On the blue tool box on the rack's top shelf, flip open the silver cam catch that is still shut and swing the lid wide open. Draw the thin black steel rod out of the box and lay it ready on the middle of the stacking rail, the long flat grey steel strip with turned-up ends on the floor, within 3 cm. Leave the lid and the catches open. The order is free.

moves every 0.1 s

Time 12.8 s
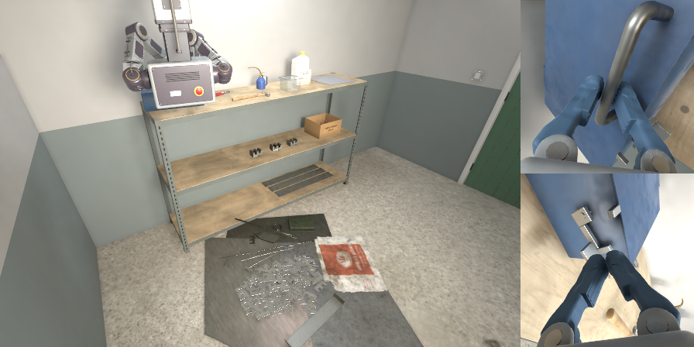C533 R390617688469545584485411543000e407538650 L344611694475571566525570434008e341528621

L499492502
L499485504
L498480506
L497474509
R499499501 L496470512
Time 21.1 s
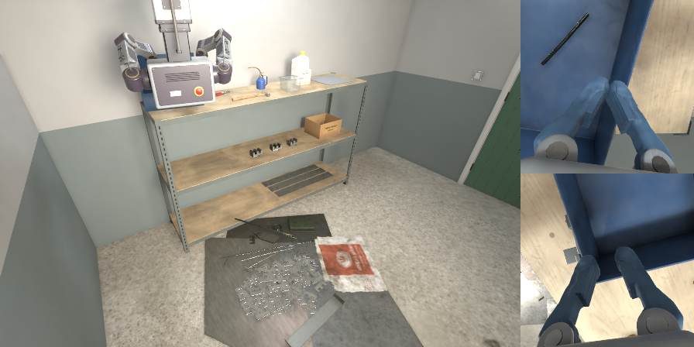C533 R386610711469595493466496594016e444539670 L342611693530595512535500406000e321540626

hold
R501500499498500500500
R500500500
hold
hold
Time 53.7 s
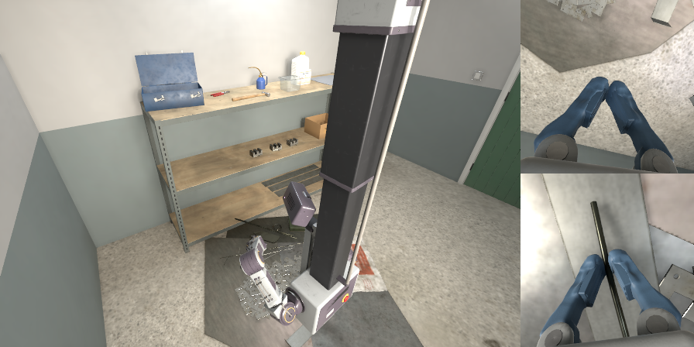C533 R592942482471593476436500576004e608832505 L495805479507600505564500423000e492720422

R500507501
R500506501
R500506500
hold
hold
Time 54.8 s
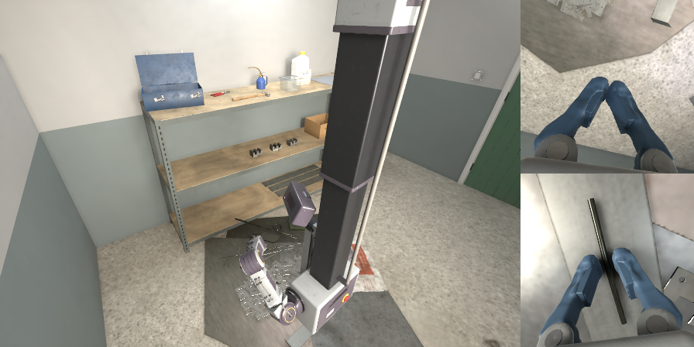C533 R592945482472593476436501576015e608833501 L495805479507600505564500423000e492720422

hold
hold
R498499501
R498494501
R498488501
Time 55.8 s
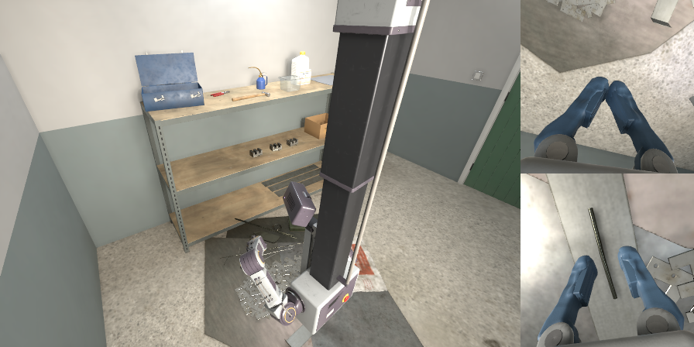C533 R590931485472593477436500577025e607824516 L495805479507600505564500423000e492720422

R483453519
R484453519
R485456518e501461528
R487463515
R490473511
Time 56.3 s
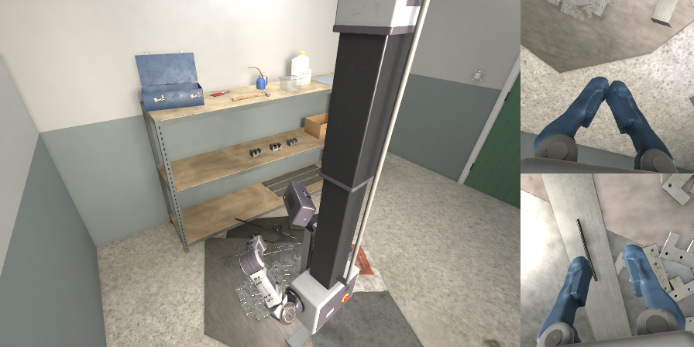C533 R583912493472593477436500577030e605807530 L495804480507600505564500423000e492720422

hold
R497494502
hold
hold
hold
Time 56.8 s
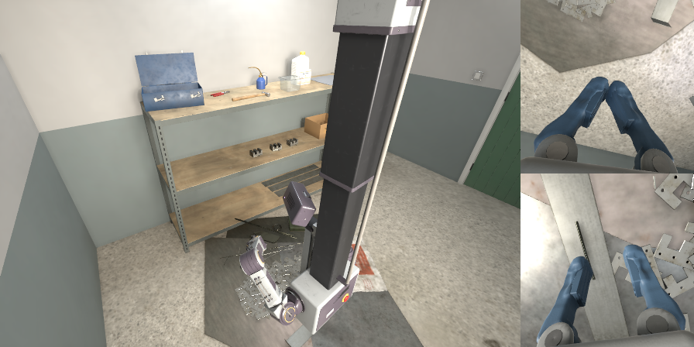C533 R582910494472593476436500577030e605804532 L495805479507600505564500423000e492720422

R500500500
hold
hold
hold
hold
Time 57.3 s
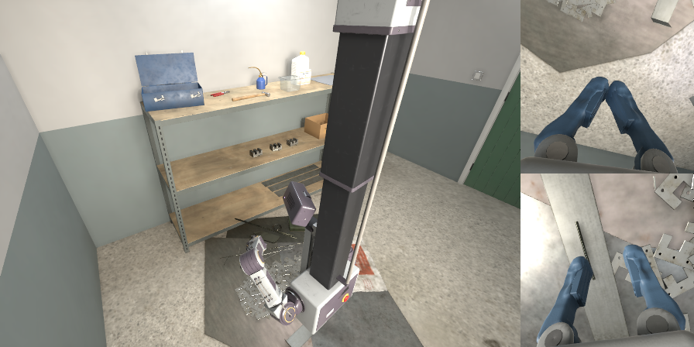C533 R582910494472593476436500577030e605804532 L495805479507600505564500423000e492720422

done
